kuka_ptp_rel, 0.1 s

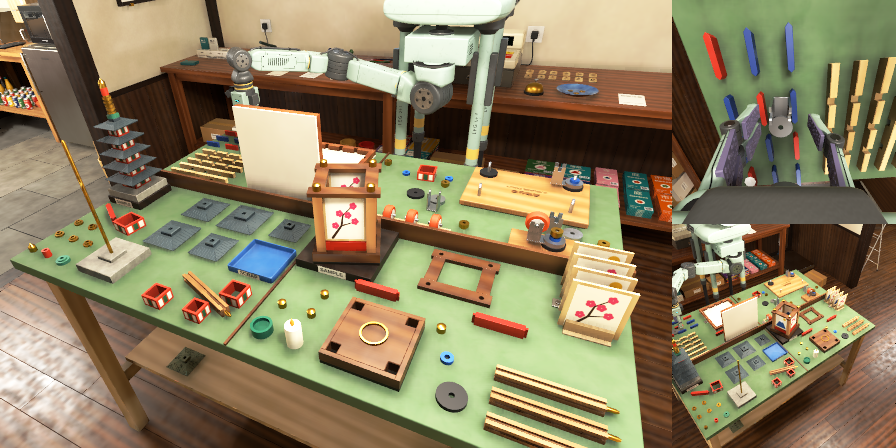R joints 101 99 -83 66 96 -101 -119, 460 -584 80, 0 0 -100, 99 -10 0, 62. Torso joints 594. Base. Camera 1622 347 642, -73 -39 -56, -43 90 -5

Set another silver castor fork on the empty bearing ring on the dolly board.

PTP_REL {A1 0.03, A2 0.01, A3 0.02, A4 0.06, A5 0.00, A6 -0.01, A7 0.03}
